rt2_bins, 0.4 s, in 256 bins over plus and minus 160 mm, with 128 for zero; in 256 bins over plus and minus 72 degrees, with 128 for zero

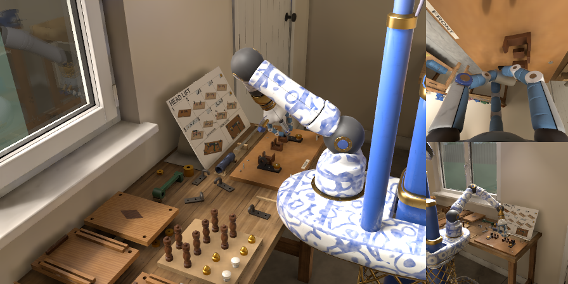R 341 -340 95, -34 -40 -85, 70 -71 6, 15, tips 0 -9 144, 18 8 146, -16 6 146. Base. Camera -153 1141 893, 43 -77 -47, -88 -46 -5

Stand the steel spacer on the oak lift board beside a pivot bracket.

0 149 114 124 135 80 75 255 128 128 128 128 128 128 128 128 128 128 128 128
